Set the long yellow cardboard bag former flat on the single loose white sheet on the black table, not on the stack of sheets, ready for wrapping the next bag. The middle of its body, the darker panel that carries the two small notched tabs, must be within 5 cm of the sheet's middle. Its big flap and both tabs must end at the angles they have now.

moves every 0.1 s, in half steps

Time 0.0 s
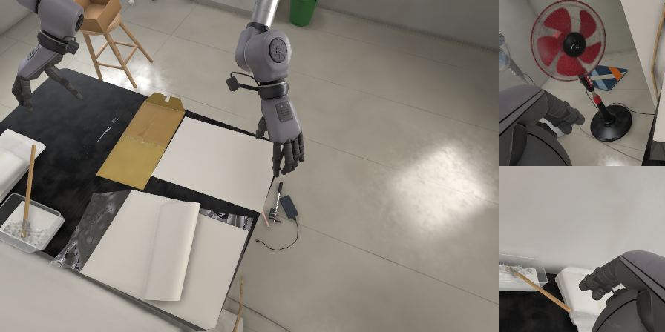C563 R368627364494595469417478449096t515488623i526605624m505606625r484606622l460602603e406544461 L513627323490599486458508590096t515512623i526395624m505394625r484394622l460398603e521546424

hold
B500503500
B501510500
B502520500
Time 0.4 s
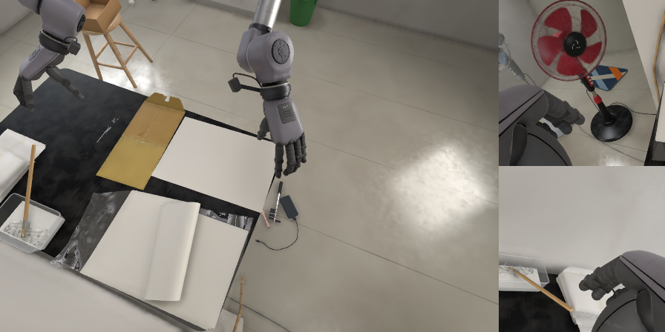C563 R372627362494595469417478449096t515488623i526605624m505606625r484606622l460602603e410544459 L517627322490599486458508590096t515512623i526395624m505394625r484394622l460398603e525546422

B503530500
B504539500
B505548500
B505554499
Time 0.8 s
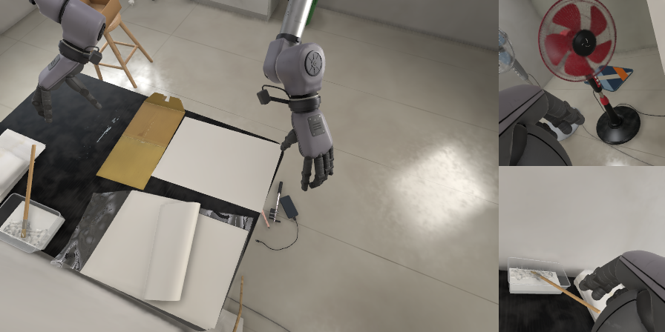C563 R390627352494595469417478449096t515488623i526605624m505606625r484606622l460602603e427544449 L535627312491599486458509590096t515512623i526395624m505394625r484394622l460398603e543546412

B505559499
B506563500
B507565500
B507566500
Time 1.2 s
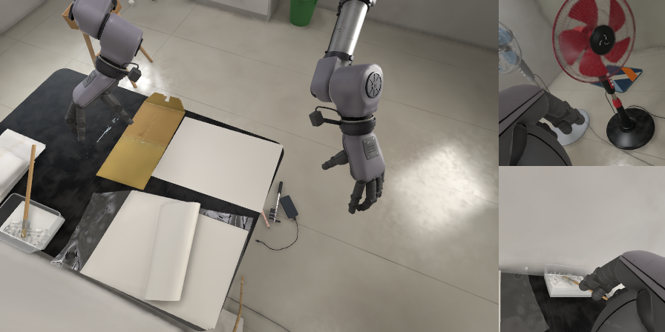C563 R412627341494595469417478449096t515488623i526605624m505606625r484606622l460602603e446544439 L556627300490599486458508590096t515512623i526395624m505394625r484394622l460398603e562546402

B506567499
B506564499
B506562500
B505555500
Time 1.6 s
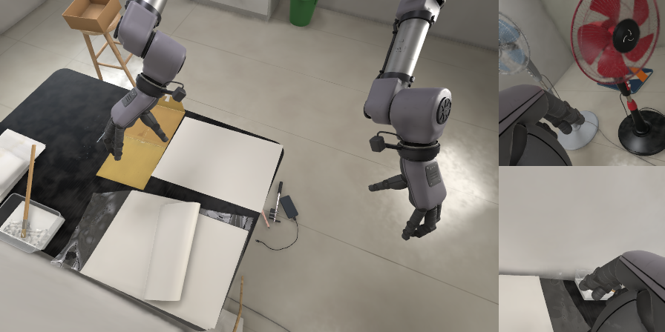C563 R437627327494595469417478449096t515488623i526605624m505606625r484606622l460602603e471544426 L581627286491599486458509590096t515512623i526395624m505394625r484394622l460398603e587546388

B505549500
B504542500
B503534500
B502524499
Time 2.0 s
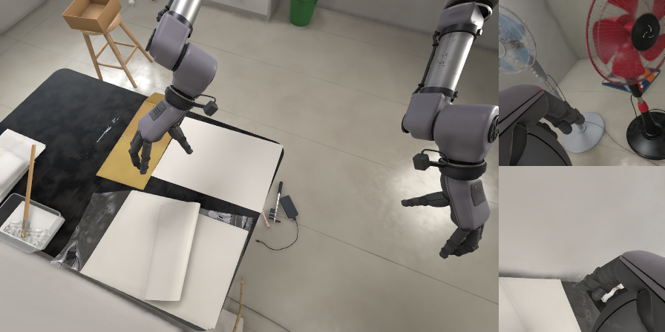C563 R452627319494595469417478449096t515488623i526605624m505606625r484606622l460602603e488544417 L597627278490599486458508590096t515512623i526395624m505394625r484394622l460398603e604546379

B502514499
hold
hold
hold
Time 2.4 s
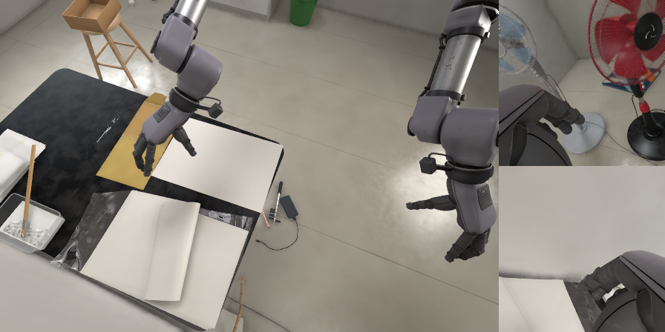C563 R453627318494595469417478449096t515488623i526605624m505606625r484606622l460602603e491544415 L598627277490599486458508590096t515512623i526395624m505394625r484394622l460398603e607546377

hold
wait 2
Rt501500500i500501500
Rt520512503i501507497m500504500r500501500
Rt550542495i502517492m500514497r499509497l499502499
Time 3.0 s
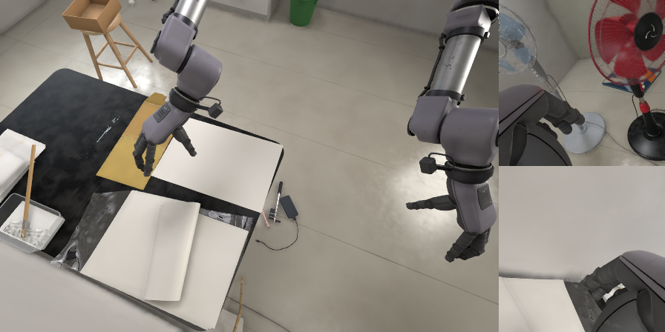C563 R453627318494595469417478449096t526493625i526608624m505608625r484607622l460602603e491544415 L598627277490599486458508590096t515512623i526395624m505394625r484394622l460398603e607546377

Rt559572477i504532479m500534488r498516494l498509494
Rt536590458i504530478m500534485r497530483l497515488
Rt495580455m500529482l496516486
Ri501509491r498516488l497511489
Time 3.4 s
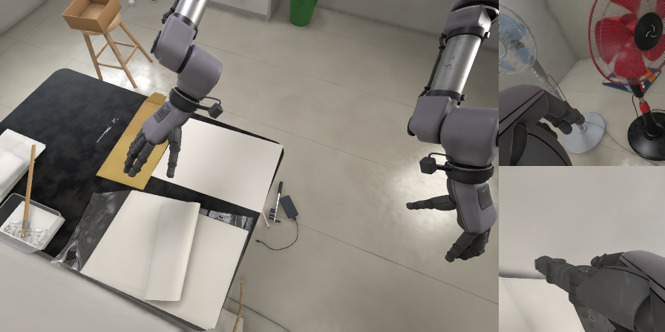C563 R453627318494595469417478449045t578581587i529636605m505644611r481634608l457615594e491544415 L598627277490599486458508590096t515512623i526395624m505394625r484394622l460398603e607546377

Ri501505494m500509492r499509492
Rm500505495r499507492
Rt495503499l499503497 Lt501500500i500499500
Ri500504496 Lt520488503i501493497m500496500r500499500
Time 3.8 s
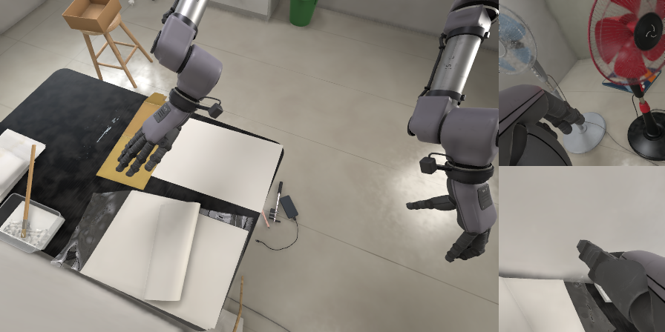C563 R453627318494595469417478449029t558603575i530639603m505653602r480644599l456619589e491544415 L598627277490599486458508590096t515512623i526394624m505394625r484394622l460398603e607546377

Rr500501499 Lt550458495i502483492m500486497r499491497l499498499
Rl500502497 Lt559428477i504468479m500466488r498484494l498491494
Ri500503496 Lt536410458i504470478m500466485r497470483l497485488
Ri500503496l500500499 Lt495420455m500470482l496484486
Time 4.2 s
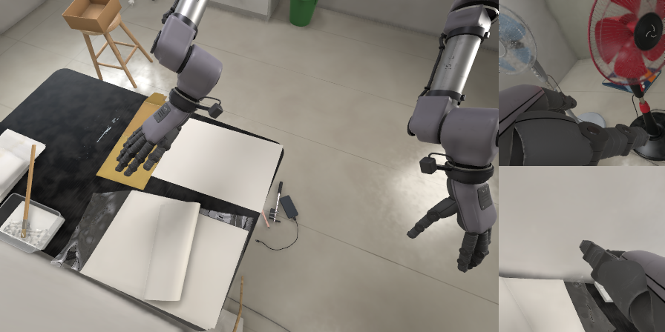C563 R453627318494595469417478449029t555604574i530642599m505654602r480645598l456622585e491544415 L598627277490599486458508590066t579447604i529368609m505363616r482377615l459390598e607546377

Li501491491r498484488l497489489
Li501495494m500491491r499492492
Ri500502497 Lr499493493
R497502501 L499500504498502499500t495497499l499497497
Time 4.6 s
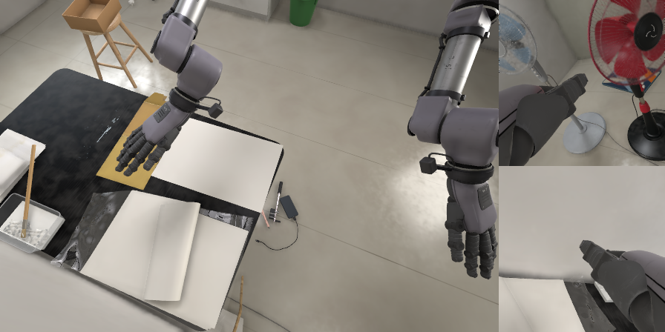C563 R453627318494595469417478449029t555604574i530642599m505654602r480645598l456622585e491544415 L598627277490599486458508590028t558398575i530361603m505347603r480358601l456381590e607546377

R492506504499498504500 L495498517494510500500i500496496r500497497
R483512507496498507500 L488498538489522501500
R467520513493494510500i500504496 L484496564484538499500l500498497
R454522515490488514500 L482492580480552498500i500497496
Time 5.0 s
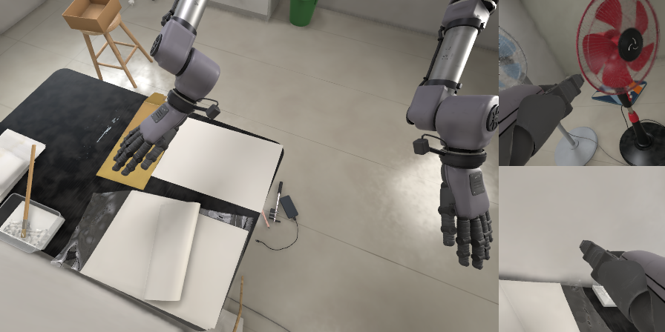C563 R449630319490593466419472448029t555604574i530642599m505654602r480645598l456622585e490544414 L596626284488597480474516595028t555396574i530358599m505347602r480355598l456378586e611547388

R453518517490484512500 L484490579482556497500i500497496l500500499
R458512514489480507500i500500499 L490488566487552496500
R458506514492476506500i500499501 L491484556489554495500
R458500521495470503500 L494480555492560493500
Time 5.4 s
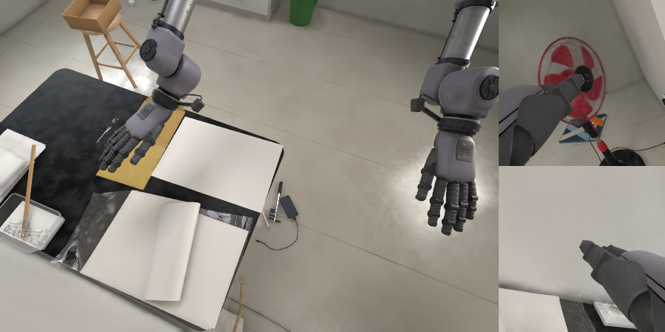C563 R439632323490590457430463438030t555604574i530644596m505654602r480645598l456622585e483542414 L592623300483596475515527595029t555396574i530358599m505347602r480355598l456378585e623545401

R462496520497470501500e466496515 L495478549494558492500i500498497
R472494516500478500500e489498507 L498484535498546493500
R480492511503484497500e501500503 L498486520499534496500
R484492510505488497500 L498486514501528496500i500498497
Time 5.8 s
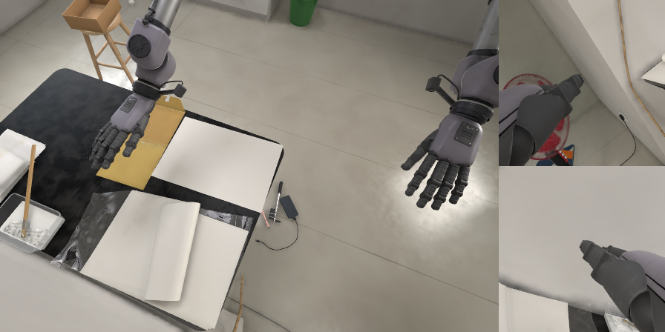C563 R433631326499590456443463427030t555604574i530644597m505654602r480645598l456622585e479542416 L592619308481596479548528583028t555396574i530358599m505347602r480355598l456378585e635541403

R482492511505488497500 L496486513499528496500i500497496
R483492514507486498500 L498486514499530496500
R475486520514484496500 L490478518500542492500
R471484525523486494500 L485470521501552490500
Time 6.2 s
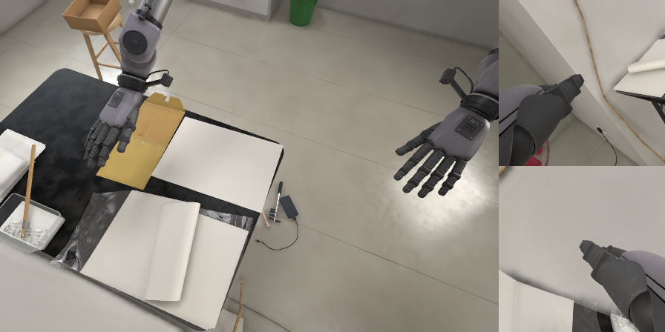C563 R429629331507593465451472417030t555604574i530644597m505654602r480645598l456622585e476542418 L590615313482597484573524564029t555396574i530358599m505347602r480355598l456378585e643537398

R466480529529490494500 L476464524502560486500
R465480531535496496500 L465458525503566484500i500498497
R466480529536504499500 L452452525503566484500i500497496
R470482522535512502500 L443448528505562485500i500497497
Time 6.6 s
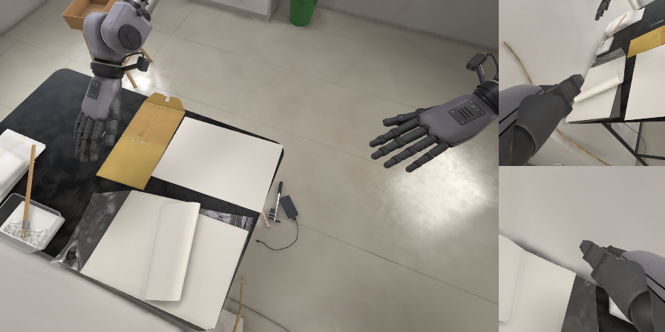C563 R422625337510599487452493412030t555604574i530644597m505654602r480645598l456622585e475541419 L583607318487599492595515527028t555396574i530358599m505347602r480355598l456378585e645536392

R473486519532518504500 L436448532505556483500i500497496
R477486514529520503500 L433450534507548483500
R481488509522516503500 L441458530506536487500i500500499
R488494498514510502500 L458472521505522491500i500501501
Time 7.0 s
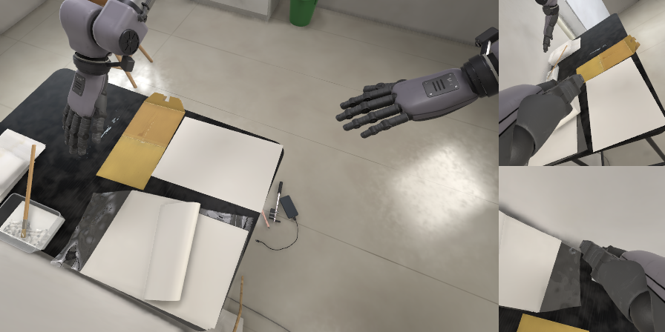C563 R417622341508599506441510420030t555604574i530644597m505654602r480645598l456622585e475540415 L570597325498600498600502492030t555396574i530356596m505347602r480355598l456378585e637540387

R497500497 L477484512504512495500
R499498497 L489494503
R499500502502500501500
hold
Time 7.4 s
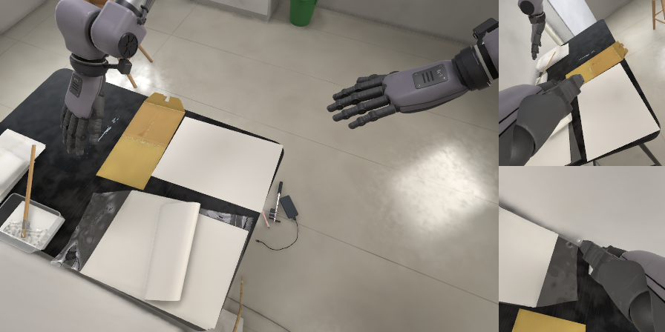C563 R416622341508599510439512421030t555604574i530644597m505654602r480645598l456622585e475540413 L567595327500600500599500487029t555396574i530357597m505347602r480355598l456378585e634542386

hold
hold
hold
L497500501
hold
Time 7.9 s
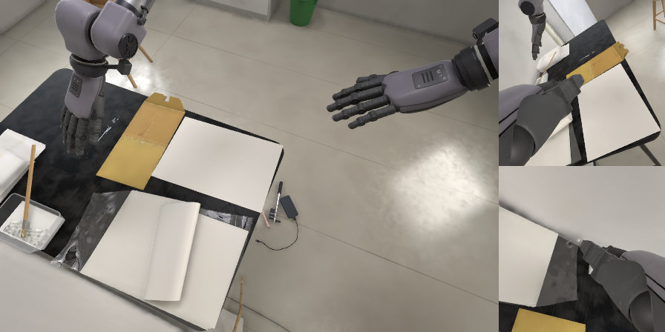C563 R416622341508599510439512421030t555604574i530644597m505654602r480645598l456622585e475540413 L567595327500600500599500487029t555396574i530357597m505347602r480355598l456378585e633542386

hold
hold
R500502500
R500508500e501508503 L500506500e500506500
R500516500e501518503 L500518500e500518500
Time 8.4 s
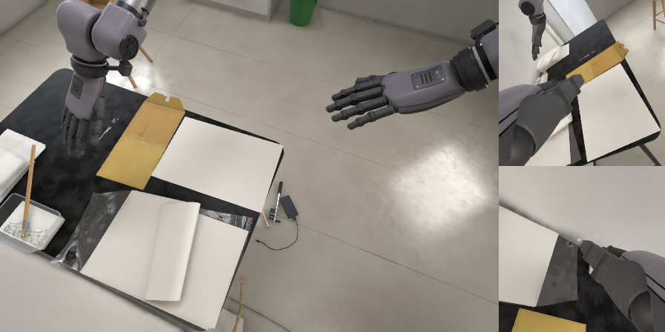C563 R416624341508599510439512421030t555604574i530644597m505654602r480645598l456622585e475542413 L567597327500600500599500487029t555396574i530357597m505347602r480355598l456378585e633544386

R502528501e501530503 L500528500e500528500
R500538500e502538501 L500536500e500536500
R500546500e501542498 L500546500e500542500
R500552500e500540494 L500554500e497544501
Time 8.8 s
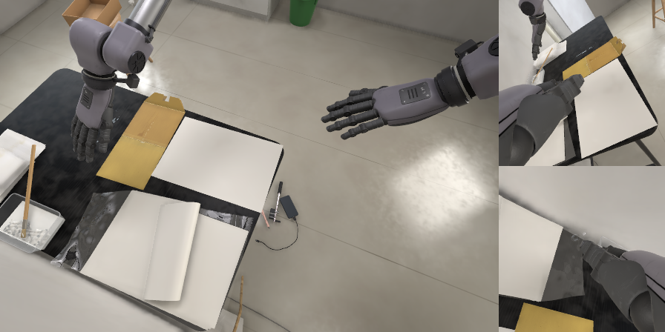C563 R416634341508599510439513421030t555604574i530644597m505654602r480645598l456622585e475550412 L567607327500600500599500487029t555396574i530357597m505347602r480355598l456378585e633552386

R500546500e499540496 L500548500e498542499
R498542499e501540498 L500542500e500540500
R498542499e500542500 L500542500e500542500
R500542500e500542500 L500542500e500542500
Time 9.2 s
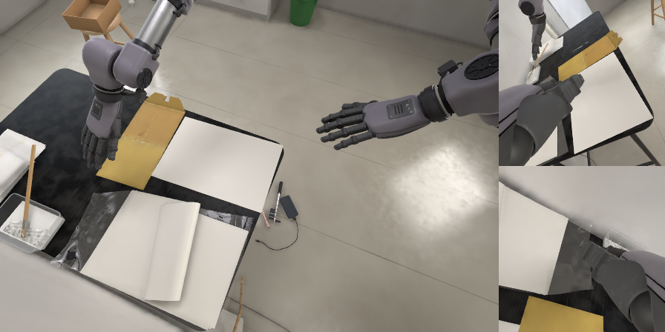C563 R416644341508599510439512421030t555604574i530644597m505654602r480645598l456622585e475559412 L567617327500600500599500487029t555396574i530357597m505347602r480355598l456378585e633562386

R500542500e502542501 L500542500e500542500
R500540500e501542503 L500538500e500540500
R500540500e501542503 L500540500e500540500
R500540500e500542500 L500542500e500540500
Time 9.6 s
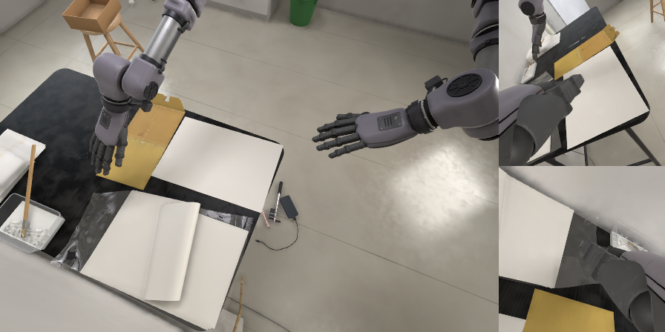C563 R416652341508599510439512421030t555604574i530644597m505654602r480645598l456622585e475566412 L567625327500600500599500487029t555396574i530357597m505347602r480355598l456378585e633569386

R500540500e501542503 L500540500e500540500
R500538500e501542503 L500538500e501540498
R500542500e500542500 L500542500e500542500
R500540500e500542500 L500540500e500542500
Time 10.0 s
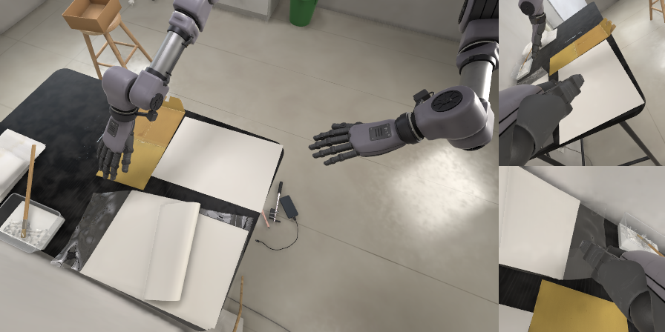C563 R416661341508599510439513421030t555604574i530644597m505654602r480645598l456622585e475575412 L567634327500600500599500487029t555396574i530357597m505347602r480355598l456378585e633578386

R500542500e500542500 L500542500e500542500
R500544500e500542500 L500544500e500542500
R500542500e500542500 L500542500e500542500
R500538500e501542503 L500538500e501540498
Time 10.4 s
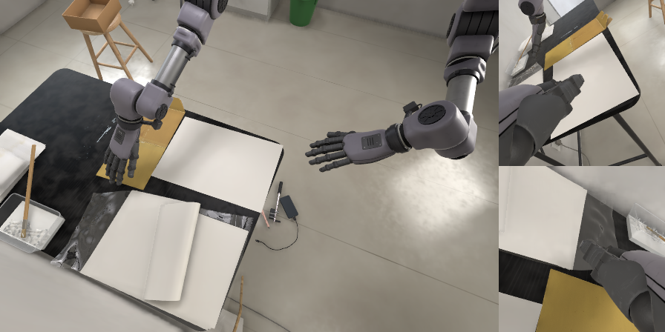C563 R416670341508599510439512421030t555604574i530644597m505654602r480645598l456622585e475584412 L567643327500600500599500487029t555396574i530357597m505347602r480355598l456378585e633587386

R500532500e502544507 L500532500e503540499
R500522500e501538509 L500522500e505534497
R500512500e501520504 L500512500
hold
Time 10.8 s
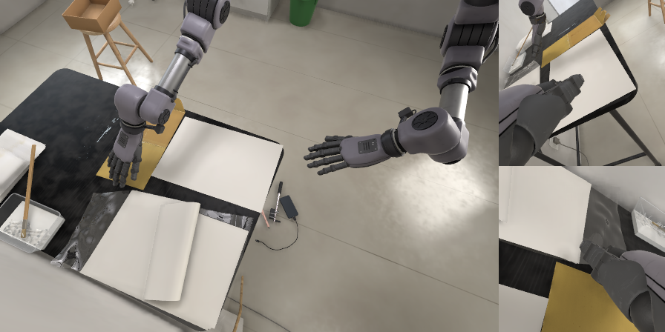C563 R416674341508599510439512421030t555604574i530644597m505654602r480645598l456622585e475592413 L567647327500600500599500487029t555396574i530357597m505347602r480355598l456378585e633594386

hold
hold
hold
R500502500 L500500500
R497506501
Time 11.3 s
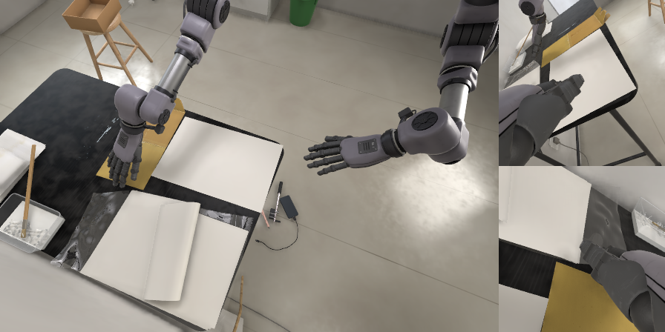C563 R416674341508599510439512421030t555604574i530644597m505654602r480645598l456622585e475592413 L567647327500600500599500487029t555396574i530357597m505347602r480355598l456378585e633594386

R495508503
R495508503
R496508501
R497512501
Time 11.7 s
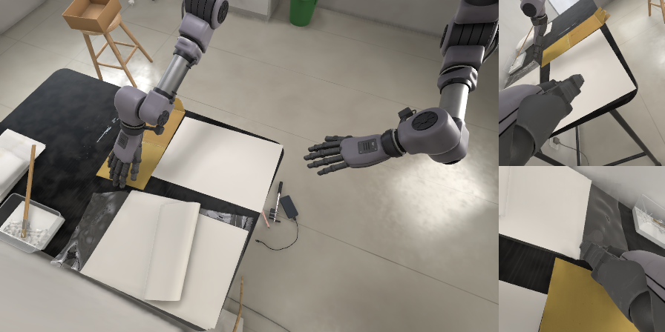C563 R415676342508599510439512421030t555604574i530644597m505654602r480645598l456622585e474591412 L567647327500600500599500487029t555396574i530357597m505347602r480355598l456378585e633594386

R497512501
R500512500
R501510498
R502512501
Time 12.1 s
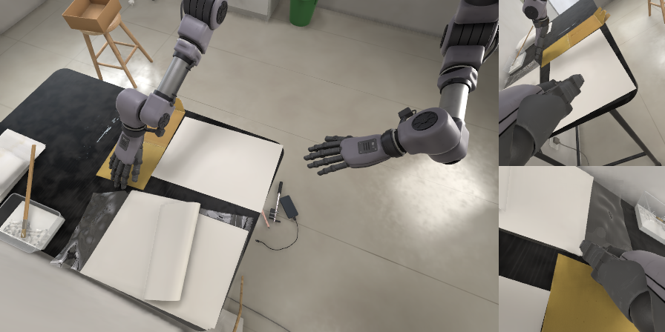C563 R415678342508599510439513421030t555604574i530644597m505654602r480645598l456622585e474590410 L567647327500600500599500487029t555396574i530357597m505347602r480355598l456378585e633594386

R500512500
R500512500
R500510500
R499512502
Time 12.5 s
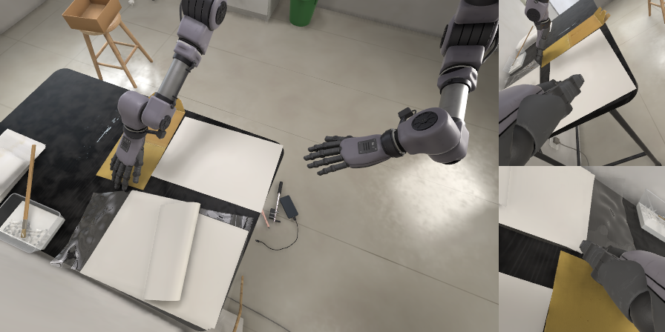C563 R415681341507599509439512421031t555604574i530644597m505655599r480645598l456622585e473589408 L567647327500600500599500487029t555396574i530357597m505347602r480355598l456378585e633594386

R502500501m500498502
R501496503m500496504
Rm500497504
Rm500497503
Rm500497504
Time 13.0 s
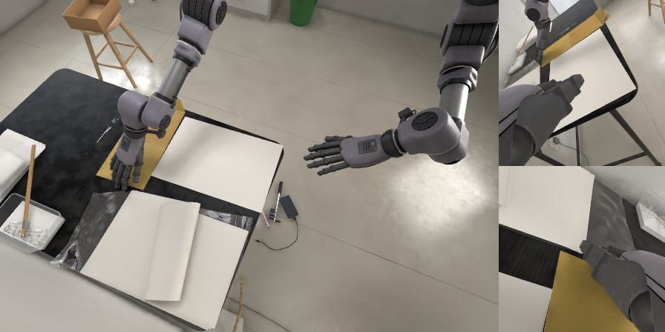C563 R415680341507599509439512421030t555604574i530644597m505654601r480645598l456622585e473590408 L567647327500600500599500487029t555396574i530357597m505347602r480355598l456378585e633594386

hold
R501502503
R501504509
R505506518
R510504530
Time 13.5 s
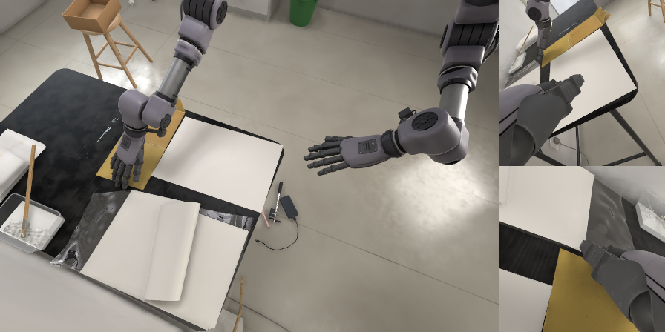C563 R415680343507599509439511421030t555604574i530644597m505655601r480645598l456622585e474591410 L567647327500600500599500487029t555396574i530357597m505347602r480355598l456378585e633594386

R512504541m500496504
R514504548m500496505
R516504549m500495505
R516504549
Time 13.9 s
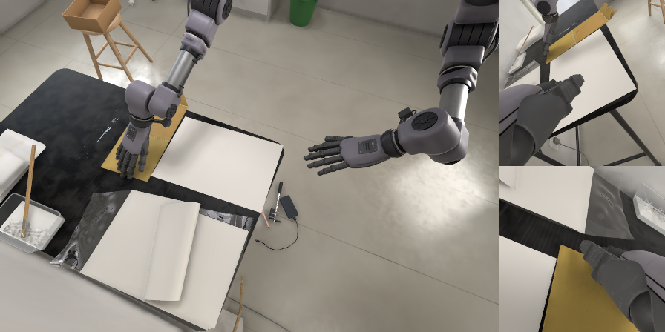C563 R418680352507599509439511421030t555604574i530644597m505655601r480645598l456622585e477594422 L567647327500600500599500487029t555396574i530357597m505347602r480355598l456378585e633594386

R514504550
R514504550m500496505
R514504544m500495506
R511504533
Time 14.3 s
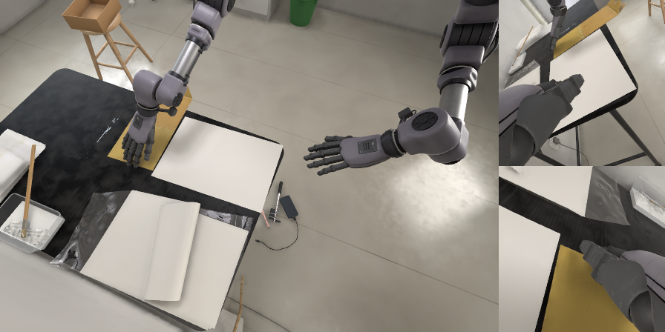C563 R420680362506599509439511421030t555604574i530644597m505654601r480645598l456622585e479596434 L567647327500600500599500487029t555396574i530357597m505347602r480355598l456378585e633594386

R507502523
R505494512
R503484503
R501464498
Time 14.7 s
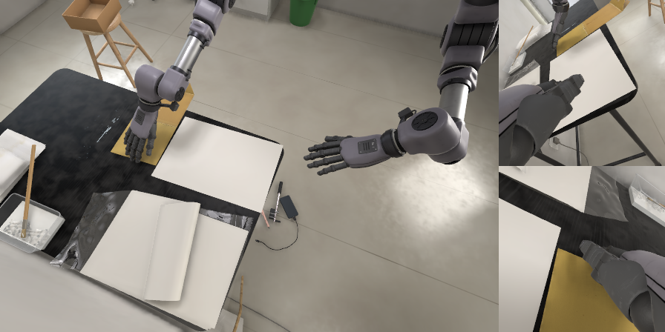C563 R421679365507599509439512421028t555604574i530644597m505650606r480645598l456622585e479596438 L567647327500600500599500487029t555396574i530357597m505347602r480355598l456378585e633594386

R499448497m500500499
R499448497m500503496
R501456498500500500500m500504495
R501476498
